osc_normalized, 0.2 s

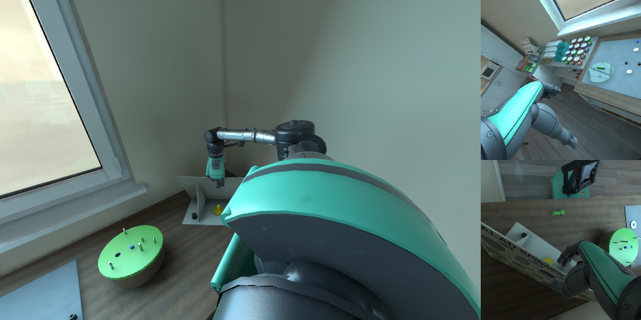R 348 -671 263, 20 -57 -80, -26 76 -60, 38, tips 14 21 124, 20 74 125, 5 73 125, -10 41 62, -22 40 56. L 389 428 432, 0 0 -100, -86 -51 0, 96, tips 15 12 123, 21 -106 124, 4 -106 125, -13 -107 122, -28 -104 102. Base. Head -69 28. Camera 37 -85 712, 31 -82 -48, -93 -36 1

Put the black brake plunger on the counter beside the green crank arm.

[0.000, 0.000, 0.000, 0.000, 0.000, 0.000, 0.17, 0.000, 0.000, 0.000, 0.000, 0.000, 0.000, 0.006, 0.000, 0.000, 0.000, -0.001, 0.009, 0.000, -0.003, 0.014, 0.000, 0.000, 0.000, 0.000, 0.000, 0.000, -1.00, 0.000, 0.000, 0.000, 0.000, 0.000, 0.000, 0.000, 0.000, 0.000, 0.000, 0.000, 0.000, 0.000, 0.000, 0.000, 0.000, 0.000, 0.000, 0.000, 0.000]
